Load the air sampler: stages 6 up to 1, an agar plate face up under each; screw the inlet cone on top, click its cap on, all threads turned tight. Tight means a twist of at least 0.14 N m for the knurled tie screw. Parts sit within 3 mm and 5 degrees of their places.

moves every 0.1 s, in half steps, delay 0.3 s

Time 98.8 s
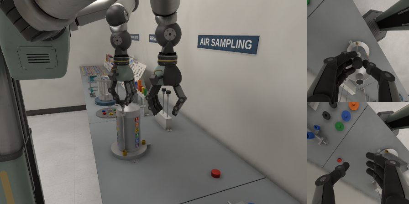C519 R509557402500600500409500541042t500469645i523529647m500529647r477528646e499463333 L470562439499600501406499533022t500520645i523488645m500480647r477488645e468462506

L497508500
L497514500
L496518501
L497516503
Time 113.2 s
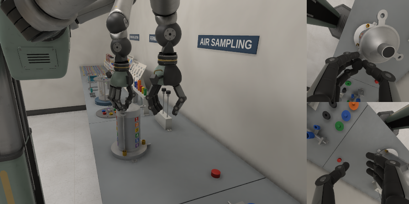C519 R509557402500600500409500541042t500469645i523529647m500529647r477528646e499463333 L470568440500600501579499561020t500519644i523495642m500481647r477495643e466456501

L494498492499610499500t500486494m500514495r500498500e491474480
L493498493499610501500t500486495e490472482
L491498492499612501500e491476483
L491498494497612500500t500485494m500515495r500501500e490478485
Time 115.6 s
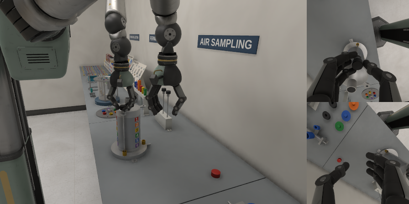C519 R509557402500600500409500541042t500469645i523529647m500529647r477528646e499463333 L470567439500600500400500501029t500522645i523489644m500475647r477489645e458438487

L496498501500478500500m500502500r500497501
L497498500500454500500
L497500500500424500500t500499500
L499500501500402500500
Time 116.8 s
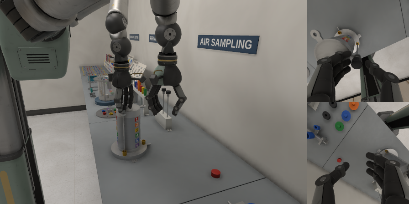C519 R509557402500600500409500541042t500469645i523529647m500529647r477528646e499463333 L470567439500600500490500401035t500527645i523476646m500475647r477475647e463447495

L497500500500392500500
L497500500500392500500
L497498503500392500500
L499498501501392499500e507520510
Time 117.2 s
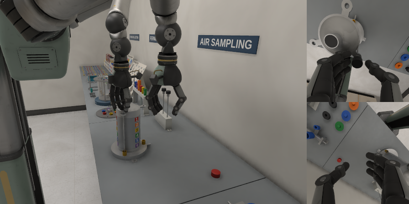C519 R509557402500600500409500541042t500469645i523529647m500529647r477528646e499463333 L470567439500600500567500425035t500527645i523476646m500475646r477475647e465452499

L497500500501390499500
L497498500500392500500
L496498501500392500500
L497498503500392500500e504518510
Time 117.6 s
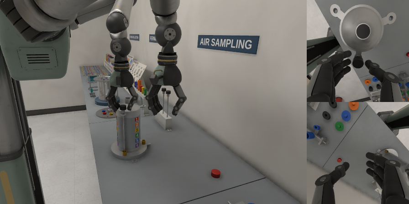C519 R509557402500600500409500541042t500469645i523529647m500529647r477528646e499463333 L470567439500600500600500499035t500527645i523476646m500475647r477475647e467457502

L497500500500392500500
L497500500500390500500
L497498500500390500500
L499498501500390500500t500499500i500501501m500502500r500502500e501510501
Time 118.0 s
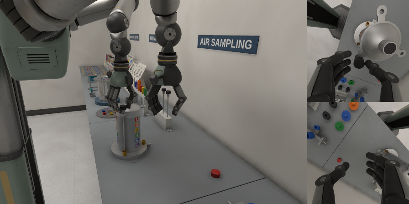C519 R509557402500600500409500541042t500469645i523529647m500529647r477528646e499463333 L470567439500600500569500572035t500527645i523476646m500475647r477475647e468462504

L496498501500392500500t500495500i500504501m500505500r500506500e500502500
L496498501500396500500t500492500i500508500m500508500r500509500e497488494
L497498500500414500500t500490500i500505500m500505500r500505500e497486494
L497498500500442500500t500501500i500506500m500505500r500506500
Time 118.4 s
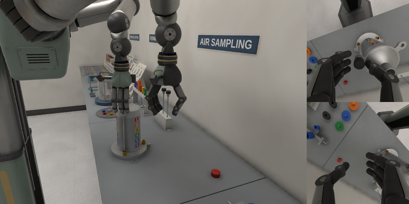C519 R509557402500600500409500541042t500469645i523529647m500529647r477528646e499463333 L470567439500600500493500600033t500527645i523476647m500476646r477476647e469467506

L497500500500490500500i500505500m500505500
L497500500500538500500t500490496i500504498m500505498r500505498
L497500500500576500500t500478492i500507497m500508497r500508497
L496498501500598500500t500471487i500510495m500511495r500511495e494476492
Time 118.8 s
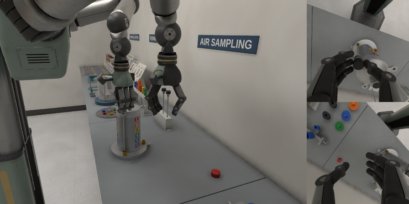C519 R509557402500600500409500541042t500469645i523529647m500529647r477528646e499463333 L470567439500600500443500582024t500523646i523483647m500481647r477483647e469465505

L500498500499606499500t500474488m500512495
L501498496497610500500t500477490i500506498m500515495
L501496493499610501500t500480491i500502500m500517495r500502500e494474489
L500496492500610500500t500481492i500500501r500500501
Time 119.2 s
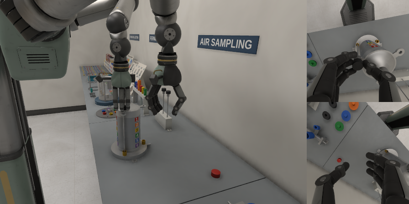C519 R509557402500600500409500541042t500469645i523529647m500529647r477528646e499463333 L469568440500600501498499600020t500519644i523492643m500481646r477493643e468462504

L497496492499610499500i500499501r500499501
L496496490497610500500t500483493i500498501m500516495
L496498490497610500500t500484493m500514495r500499500
L496498490497610500500t500485494r500498500
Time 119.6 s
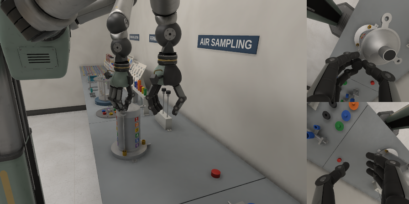C519 R509557402500600500409500541042t500469645i523529647m500529647r477528646e499463333 L470568440500600501572500569020t500518644i523495643m500480647r477495643e467457502

L494498492499610499500i500498501m500514496r500498501
L491498492499610499500t500486495
L491498492499612501500m500514496
L491498494499612501500e490476482
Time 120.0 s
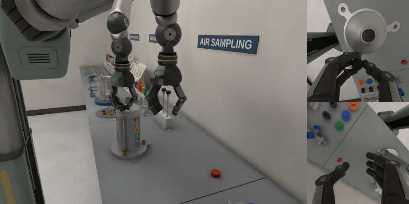C519 R509557402500600500409500541042t500469645i523529647m500529647r477528646e499463333 L471568440500600500600500494020t500518644i523493643m500480647r477494643e466453500

L491498494497610500500e488472480
L490498496497610500500t500488495i500499500r500499500e488476483
L489498497499612501500t500489496e490480485
L490498499499610501500t500490496i500499500m500514495e490480482
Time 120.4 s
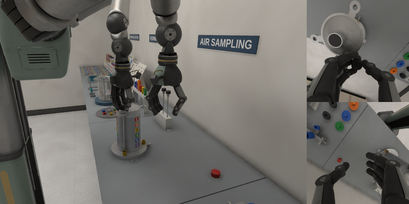C519 R510557402500600500409500542042t500469645i523529647m500529647r477528646e499463333 L471568439500600501563500422021t500518644i523492644m500479647r477493644e464448496

L492498500499610501500i500499500r500499500e488478480
L490498502497610500500t500489496i500501500m500515495r500501500
L492498503497610500500i500501500
L493498501500610500500t500488496m500516495e497496494
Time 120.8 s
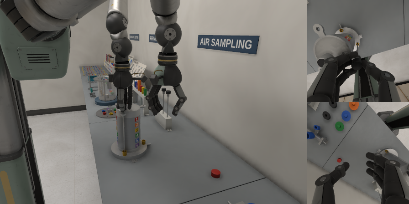C519 R509557402500600500409500542042t500469645i523529647m500529647r477528646e499463333 L471568439500600500485500401021t500518644i523491644m500479647r477492644e461443492

L494498503500612500500e504508507
L494498503499606501500t500491497m500512497
L497498503499584501500t500497499m500504499
L497498503500562500500t500501500i500499500m500499500r500499500
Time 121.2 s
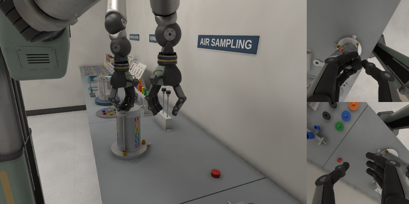C519 R509557402500600500409500542042t500469645i523529647m500529647r477528646e499463333 L470568438500600501416500445021t500517645i523492644m500479647r477492644e459440489

L499498501500532500500
L499500501500510500500t500501499i500498500m500499500r500498500
Li500498500r500498500
Lt500503499i500496500m500497499r500496500
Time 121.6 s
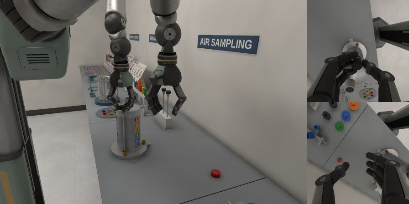C519 R509557402500600500409500541042t500469645i523529647m500529647r477528646e499463333 L470568439500600500400500499023t500519645i523492644m500478647r477492644e458439488

Lt500507500i500490501m500494500r500490501
Lt500509500i500488502m500495500r500487502
Lt500506500i500489502m500498500r500488502
Lt500502501m500501500
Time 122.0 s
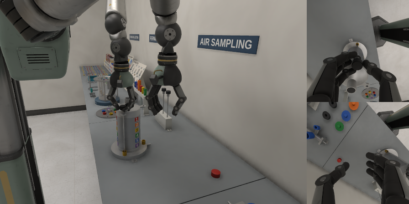C519 R509557402500600500409500541042t500469645i523529647m500529647r477528646e499463333 L470568439500600500400500501027t500521644i523489644m500476647r477489644e458439487

L497498500499488499500i500496501m500502500r500496501
L496498501499466499500
L496498501500438500500t500499500
L497500503501412501500r500499500
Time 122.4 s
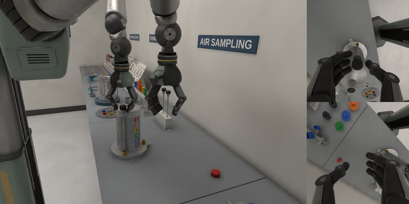C519 R509557402500600500409500541042t500469645i523529647m500529647r477528646e499463333 L470568439500600500400500499037t500528645i523477646m500473647r477477646e458439487

L499500501500398500500e513520518
L497498500500392500500
L497498500501392499500
L497500500501392499500
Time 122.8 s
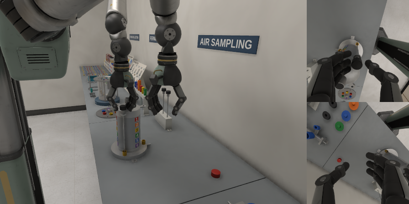C519 R509557402500600500409500541042t500469645i523529647m500529647r477528646e499463333 L470568439499600500414500448035t500527645i523476646m500475647r477475646e460442491

L496500501500392500500
L496500501500392500500e510522515
L497500503501392499500
L497498500501392499500
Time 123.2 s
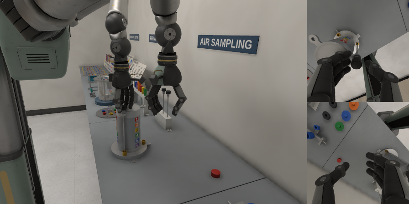C519 R509557402500600500409500541042t500469645i523529647m500529647r477528646e499463333 L470568439500600500480500402035t500527645i523476646m500475647r477475646e463447495

L497498500500390500500
L497500500500390500500
L497500500500392500500e507522510
L499498501500392500500
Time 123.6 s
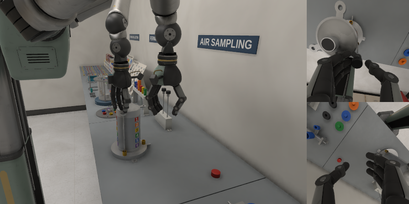C519 R509557402500600500409500541042t500469645i523529647m500529647r477528646e499463333 L470568439500600500558500419035t500527645i523476646m500475647r477475646e465452498

L496498501500390500500
L496500501500392500500
L497500500500392500500e506522506
L499498501501390501500
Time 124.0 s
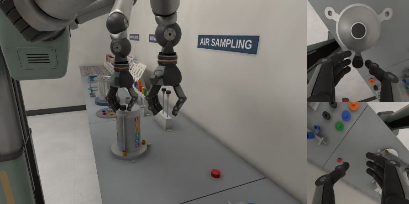C519 R509557402500600500409500541042t500469645i523529647m500529647r477528646e499463333 L470568439500600500599500489035t500527645i523476646m500475647r477475646e467457502

L497498500501392501500
L497498500501392499500
L496500501501390499500e504520507
L496500501500390500500e501508504
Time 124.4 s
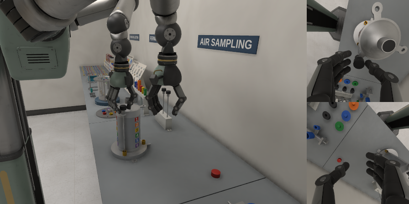C519 R509557402500600500409500541042t500469645i523529647m500529647r477528646e499463333 L470568439499600500576500565035t500527645i523476646m500475647r477475646e468462504

L497498503500392500500t500496500i500503500m500504500r500503500e499494499
L499498501500392500500t500492500i500507500m500508500r500507500
L497500500500404500500t500489500i500510500r500510500e501512504
L497500500500424500500t500499500i500505500m500506500r500505500
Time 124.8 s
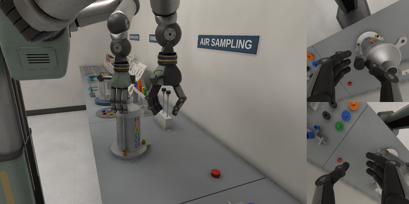C519 R509557402500600500409500541042t500469645i523529647m500529647r477528646e499463333 L470568439500600500503500600034t500527645i523476646m500475647r477475646e469466505

L497498500500466500500t500501499i500505500m500505499r500505500
L496498499500514500500t500493497i500501499m500504498r500501499
L497498500500558500500t500482494i500506498m500507497r500506498
L496498501499588499500t500473489i500510496m500512496r500510496
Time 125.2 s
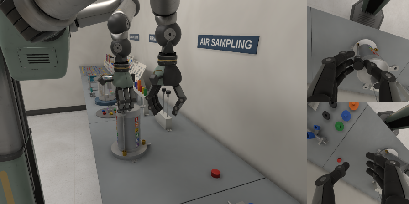C519 R509557402500600500409500541042t500469645i523529647m500529647r477528646e499463333 L470568439499600500443500582024t500523646i523483647m500481647r477483647e469468506

L499498501499604499500t500472487i500510496m500514495r500510496e496478496
L501498501499610499500i500508497m500516495r500508497
L503498497499612499500t500476488m500519493e493470487
L503498494500612500500m500521493
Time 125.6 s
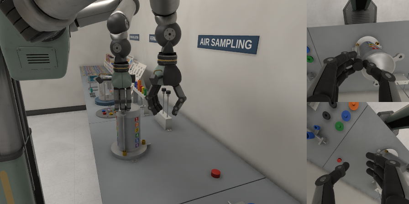C519 R509557402500600500409500541042t500469645i523529647m500529647r477528646e499463333 L469568440500600500488500599020t500519645i523491644m500481647r477490644e469466505

L503496494500610500500t500477489r500501500
L504496493499610499500
L503498491499612499500m500521492e494474483
L501498490499610499500e493472479
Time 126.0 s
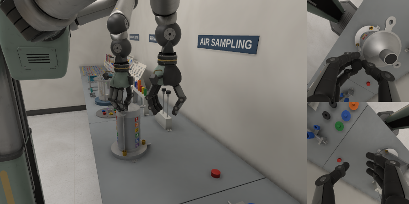C519 R509557402500600500409500541042t500469645i523529647m500529647r477528646e499463333 L470568440500600501565500576020t500517644i523496642m500480647r477495642e468460503

L501496487499610499500e493474479
L498496487499610499500e491474480
L496498487497610500500t500478490i500501500m500525491r500502499
L493496487497610500500
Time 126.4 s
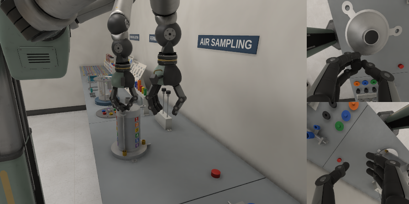C519 R509557402500600500409500541042t500469645i523529647m500529647r477528646e499463333 L471568440500600500600500504020t500516644i523497642m500478647r477495642e466455501

L490496487499612499500
L489498489499612499500e490474476
L487498493497610500500t500480490m500528490r500501500e487472479
L486498495497610500500
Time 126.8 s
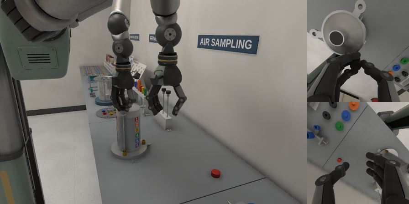C519 R509557402500600500409500541042t500469645i523529647m500529647r477528646e499463333 L472568439500600501571501429020t500514644i523497642m500477647r477495642e465450497

L487498496497612500500
L487498499499610501500
L487498499499610501500
L490498499499610501500e497496500
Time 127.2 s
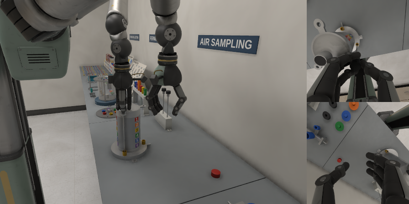C519 R509557402500600500409500542042t500469645i523529647m500529647r477528646e499463333 L471568438501600501495501400020t500514644i523497642m500476647r477496642e462444491

L492498500497610503500
L492498500496610501500i500501500m500530489r500502500
L493496501497598500500
L493496501499576501500t500481491m500532488r500499501
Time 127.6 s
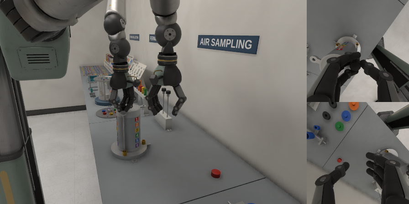C519 R509557402500600500409500542042t500469645i523529647m500529647r477528646e499463333 L470568438500600501423501436019t500513644i523497642m500476648r477496642e460441488

L496496499499550501500
L499496499500522500500i500501500m500534487r500496502
hold
hold
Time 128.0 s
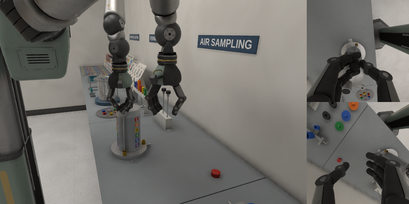C519 R509557402500600500409500541042t500469645i523529647m500529647r477528646e499463333 L468568438500600500400500495019t500512643i523498642m500475648r477501641e458439486

L499498499t500491496m500518495r500497501
Lt500499500m500501500r500500499
L497496497t500501500i500499500m500499500r500499500
Li500498500r500498500
L497498497t500501499i500497500
L497496497m500500499r500497500
L499482496t500505500i500494501m500497499r500492501
L500468500500498500500t500511500i500485503m500495498r500484503
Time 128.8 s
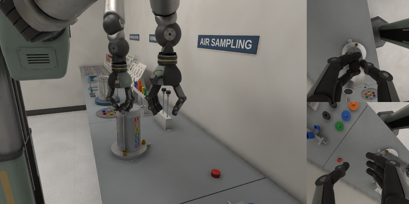C519 R509557402500600500409500541042t500469645i523529647m500529647r477528646e499463333 L468568438500600500400500501024t500514644i523498642m500472649r477501641e458438486

L507458513500484500500t500513501i500481504m500494498r500474505
L516458532500468500500t500510501i500483503m500498499r500471505e481474540
L529474562500444500500i500489502m500501500r500485503
L542492586500424500500m500503500r500496501
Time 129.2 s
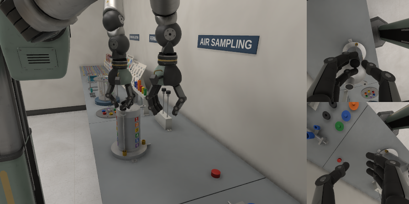C519 R509557402500600500409500542042t500469645i523529647m500529647r477528646e499463333 L469564438500600500400500499033t500520644i523488644m500469647r477491642e456436487

L546502596500414500500i500497501m500504500
L548504597501412501500
L546504596503412500500m500503499
L545502591501414499500m500503500e492530576
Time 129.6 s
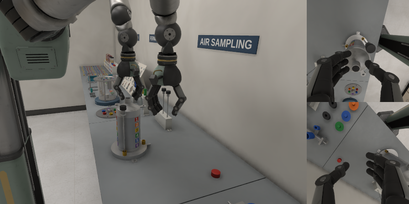C519 R509557402500600500409500542042t500469645i523529647m500529647r477528646e499463333 L476560453500600499411500454040t500527644i523475646m500469647r477472646e453433500

L545502591501414499500e492540582
L548502594501412499500e492554585
L548504597501414499500e491552572
L548504594501414499500e489552562
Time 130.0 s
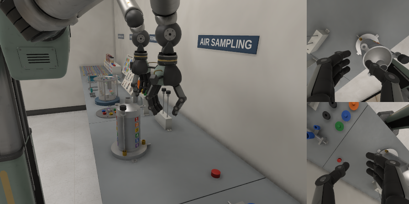C519 R509557402500600500409500541042t500469645i523529647m500529647r477528646e499463333 L488560473500600499459499409037t500527644i523474647m500472646r477474646e452439518

L548502594503412500500e491550552
L546502593501412501500
L548502591501414499500
L548502594501414499500
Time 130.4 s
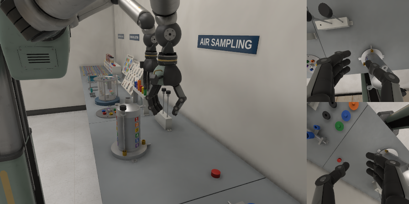C519 R509557402500600500409500541042t500469645i523529647m500529647r477528646e499463333 L499561495500600500526500403036t500527644i523474647m500473647r477474646e449450535

L548502594501414499500
L545504591503416500500
L541506582503424500500
L533508566501436499500
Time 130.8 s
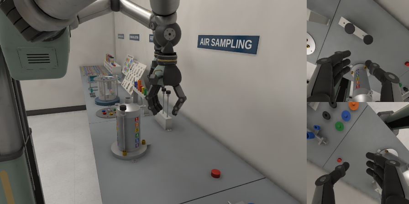C519 R509557402500600500409500541042t500469645i523529647m500529647r477528646e499463333 L510562515500600499580500440036t500527644i523474647m500473647r477474646e447458542

L517512537501464499500
L504514513501488499500
L499508501
hold
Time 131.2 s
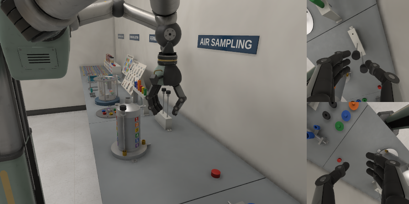C519 R509557402500600500409500541042t500469645i523529647m500529647r477528646e499463333 L518564532500600500599500489036t500527644i523474647m500473647r477474646e449464544

hold
hold
hold
hold
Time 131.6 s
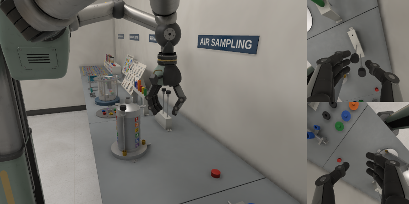C519 R509557402500600500409500541042t500469645i523529647m500529647r477528646e499463333 L519566532500600500600500491036t500527644i523474647m500473647r477474646e450466544

hold
L497498497
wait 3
L492506500
L487512499
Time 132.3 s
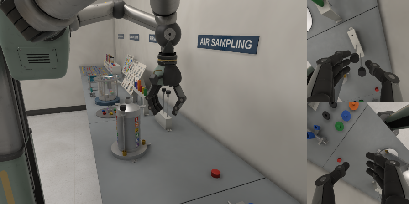C519 R509557402500600500409500541042t500469645i523529647m500529647r477528646e499463333 L519566532500600500600500491036t500527644i523474647m500473647r477474646e450466544

L487522499
L493528499t500499500i500502500m500502500r500501500
L497522500t500496500i500505500m500505500r500505500
L497512500t500492500i500509500m500509500r500508500
